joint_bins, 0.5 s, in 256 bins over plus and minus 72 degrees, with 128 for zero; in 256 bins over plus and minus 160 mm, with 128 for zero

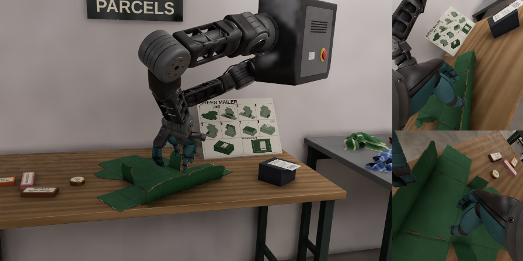R joints 56 -5 -93 63 57 -64 5, 425 139 88, -15 -40 -91, 34 84 -42, 58, tips 16 20 124, 21 92 126, 4 94 126, -12 85 121. L joints 41 83 -100 129 26 -10 8, 272 222 123, 15 -5 -99, -37 92 -10, 51, tips 15 -14 125, 21 -80 126, 4 -81 125, -12 -83 122. Torso joints 499. Base. Camera -553 1281 597, 58 -78 -25, -80 -60 3

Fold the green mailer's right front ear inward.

120 149 134 166 98 110 202 113 129 144 126 128 115 128 129 116 127 128 128 128 97 128 157 130 82 120 199 83 129 119 126 128 135 127 128 131 127 128 131 128 127 128 128 128
